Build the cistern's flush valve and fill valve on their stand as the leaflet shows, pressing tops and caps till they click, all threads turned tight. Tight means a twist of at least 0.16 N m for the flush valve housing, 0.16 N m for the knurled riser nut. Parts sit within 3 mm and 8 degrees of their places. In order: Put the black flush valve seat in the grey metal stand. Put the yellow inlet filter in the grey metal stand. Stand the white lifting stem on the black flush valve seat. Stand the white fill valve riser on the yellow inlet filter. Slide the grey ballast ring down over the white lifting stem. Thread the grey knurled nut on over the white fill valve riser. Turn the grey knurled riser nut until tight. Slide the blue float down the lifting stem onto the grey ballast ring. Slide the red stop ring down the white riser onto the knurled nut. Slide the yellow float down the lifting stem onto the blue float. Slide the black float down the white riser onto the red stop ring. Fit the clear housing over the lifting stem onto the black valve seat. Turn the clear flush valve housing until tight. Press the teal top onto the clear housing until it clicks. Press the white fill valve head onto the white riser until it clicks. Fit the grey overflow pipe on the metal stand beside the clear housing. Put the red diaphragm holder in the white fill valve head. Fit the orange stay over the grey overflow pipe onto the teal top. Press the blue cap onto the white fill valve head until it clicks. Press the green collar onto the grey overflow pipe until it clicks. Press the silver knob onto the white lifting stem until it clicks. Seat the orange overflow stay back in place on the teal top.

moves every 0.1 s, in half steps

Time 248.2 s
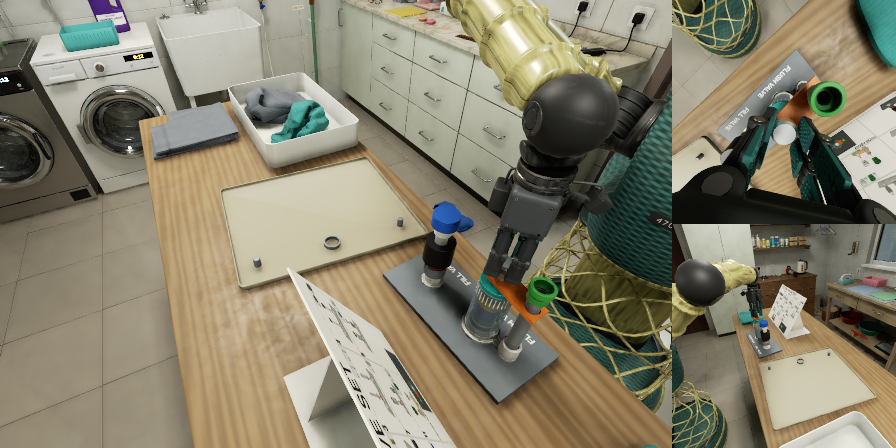C542 R562604341500600500450500414029e563529459

R500508500
hold
R502504499
R500504500
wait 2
R500510500
R502516499
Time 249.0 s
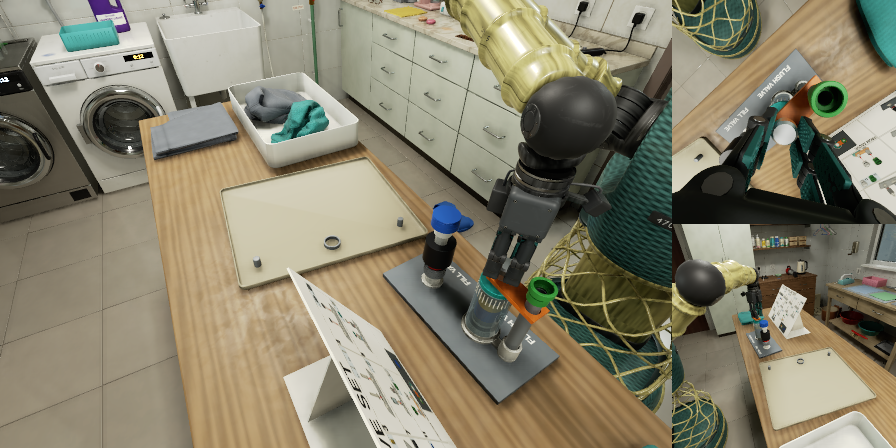C542 R562605341500600499450500414029e562529459

R502520499
R500526500
hold
hold
R498514501
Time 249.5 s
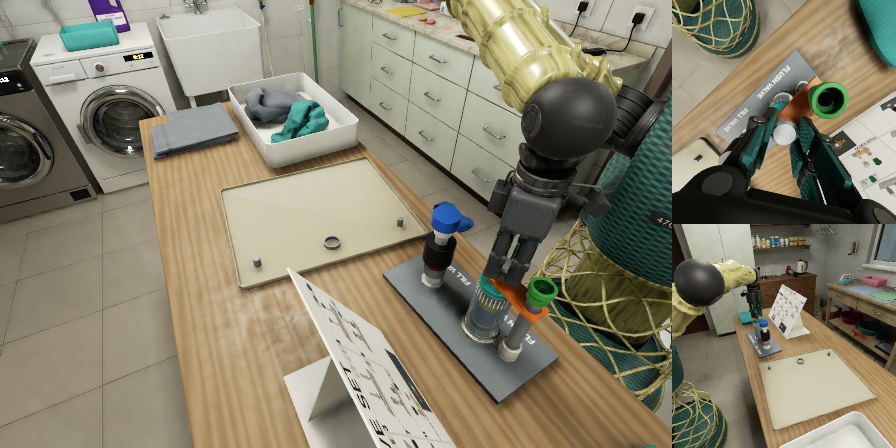C542 R562605341500600499449499414029e563529459

R500504500502500499513e497504499
R500502500
hold
hold
hold
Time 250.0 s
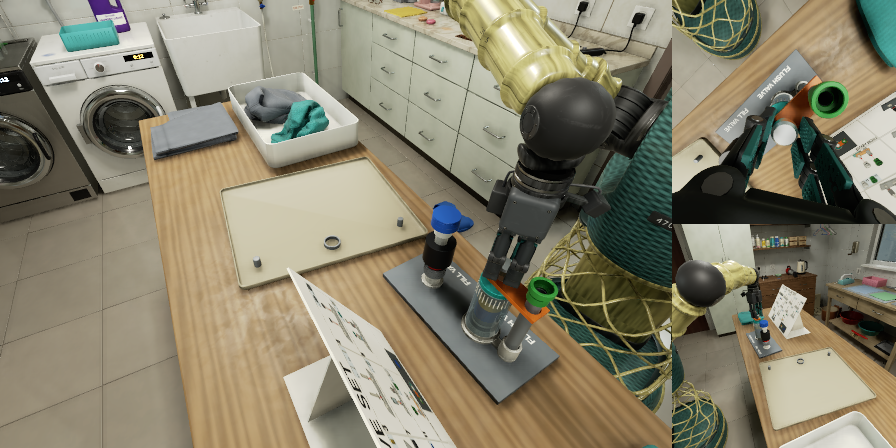C542 R562605341501600499449500414040e562530459

hold
R500496500
R500484500
R503468501
R505446502e512484508
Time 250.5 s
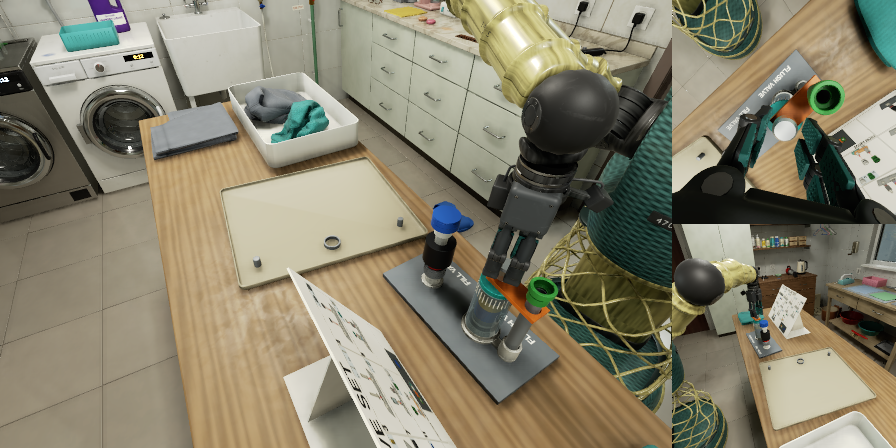C542 R561603341500600500449500414042e563528460

R511428506500500500540e516480510
R526424519500500500540e522476523
R545428532500500500540e525472535
R563444546500500500540e525476546
R572462553502500499529e525480550
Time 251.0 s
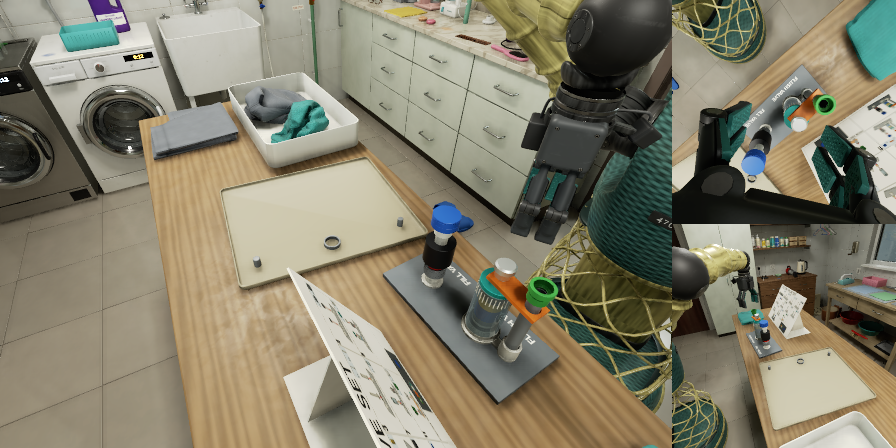C542 R571583348500600499449499414097e569521468

R563480546e519488542
R546490534e512492532
R525498517e505496515
hold
hold
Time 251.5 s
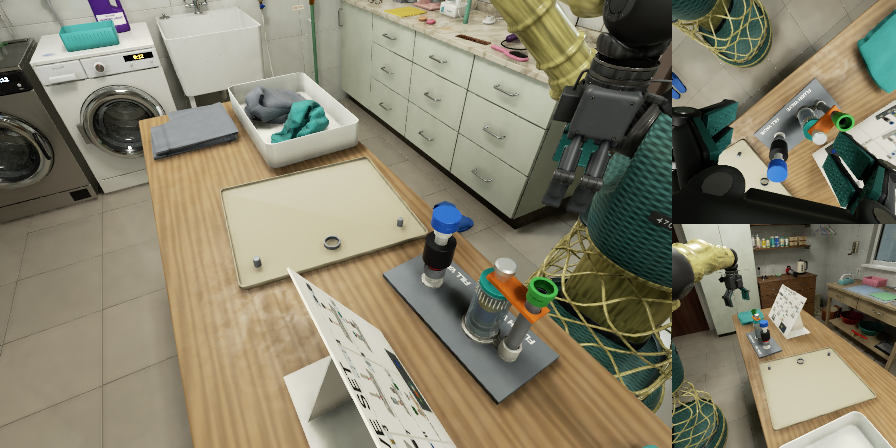C542 R582580356500600500449500414111e572519475

hold
hold
hold
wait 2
R502498499
hold
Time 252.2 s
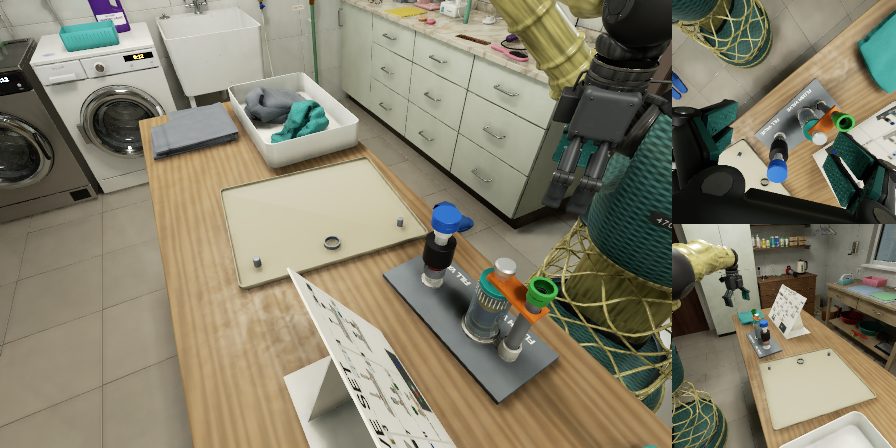C542 R582580356501600500449500414111e572519475

hold
hold
R492496486502508504500
R482494471502518505460
R473508455505530506460e513480446
R464524444507538510460e512480424
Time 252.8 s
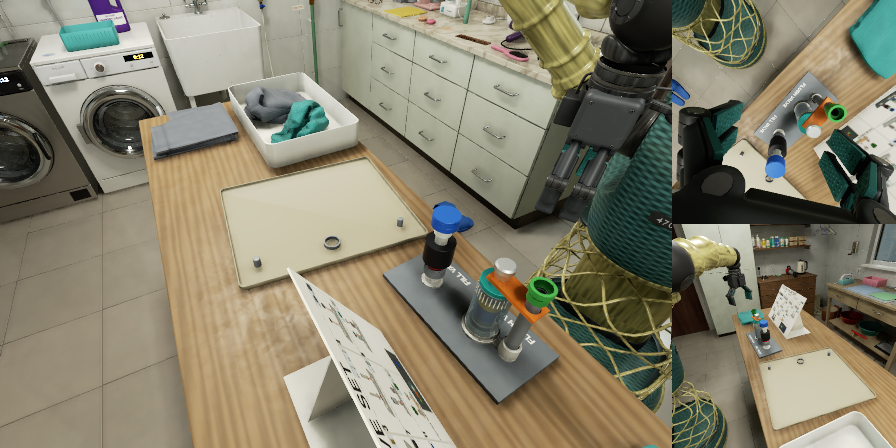C542 R578580350498600502438500421093e574516468

R458540436509542511460e512482411
R459548435509542511480e512486405
R466546445509534509500e509494419
R473542460505526506500
R482534475502516504500
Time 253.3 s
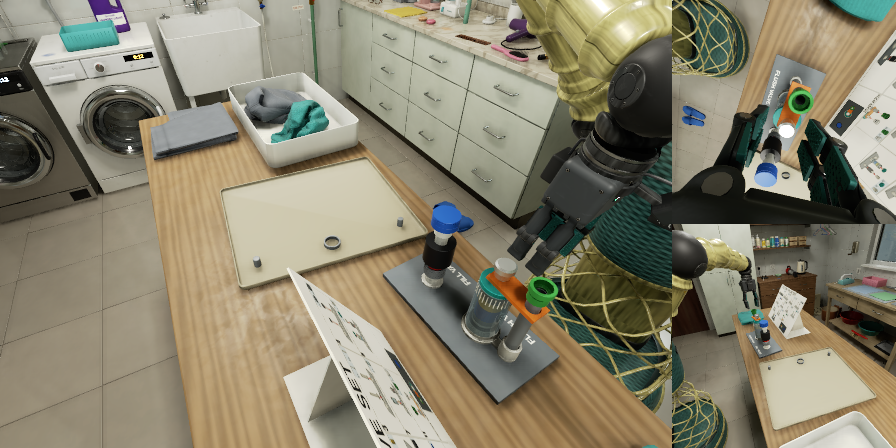C542 R568592335493599513415501447050e577513445

R492526486501508502500
R498516495501504502500
hold
hold
hold
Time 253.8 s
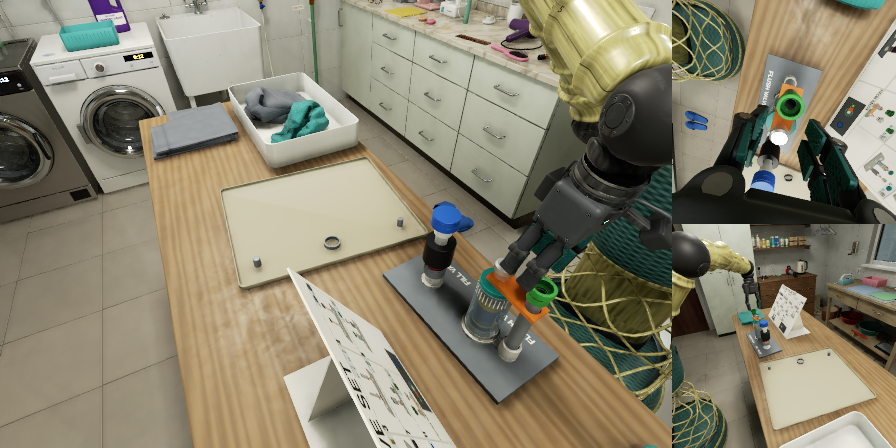C542 R566596333492599514413500451050e577514442

R500506500
R501512502
R501514502
R503516501e491508500
R502522499e490510498
